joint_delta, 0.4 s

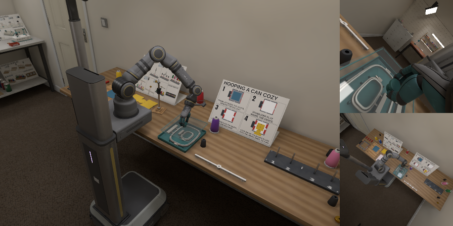R joints 11 50 -34 99 -1 69 139, 271 -273 867, -7 0 -100, -100 -1 7, 14, tips 13 23 103, 19 52 105, 3 47 105. Torso joints 589. Base. Camera -695 -904 1706, 66 51 -55, 62 -79 2

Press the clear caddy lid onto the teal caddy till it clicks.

R503515506494508493505486t502523492i498486495m501490495 B500500500
